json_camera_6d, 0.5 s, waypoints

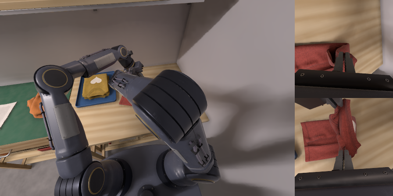R -55 -23 657, 25 21 94, 96 5 -27, 2. L -35 -134 733, 49 43 76, 86 -12 -49, 4. Base. Head -9 54. Camera 1451, 0 -58 -81
{"right": {"position": [-0.055, -0.023, 0.657], "rotation": [0.107, -0.977, 0.186, 0.961, 0.053, -0.271], "gripper": 0.002}, "left": {"position": [-0.035, -0.134, 0.733], "rotation": [0.118, -0.896, 0.429, 0.861, -0.123, -0.493], "gripper": 0.004}, "base": [0.000, 0.000, 0.000], "head": [-0.149, 0.950]}

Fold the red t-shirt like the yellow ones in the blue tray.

{"right": {"position": [-0.113, 0.003, 0.706], "rotation": [0.109, -0.976, 0.190, 0.962, 0.055, -0.268], "gripper": 0.000}, "left": {"position": [-0.095, -0.107, 0.785], "rotation": [0.121, -0.882, 0.455, 0.808, -0.178, -0.561], "gripper": 0.007}, "base": [0.000, 0.000, 0.000], "head": [-0.152, 0.948]}
